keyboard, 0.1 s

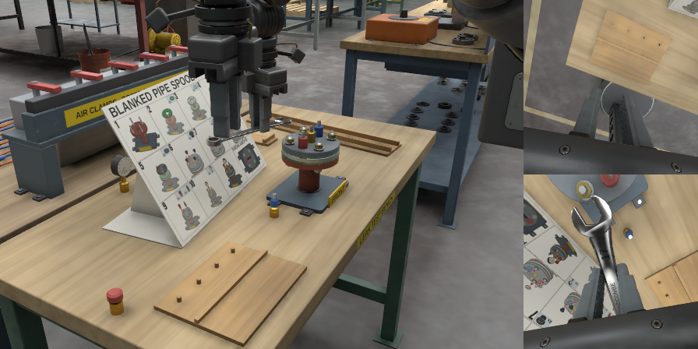R -3 343 971, 1 100 0, 64 -1 -77, 17. L -46 223 633, 0 100 0, 36 0 93, 24. Base. Camera 541, 0 42 91, 100 0 0

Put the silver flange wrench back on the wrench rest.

R> d10 r5 w8 x17
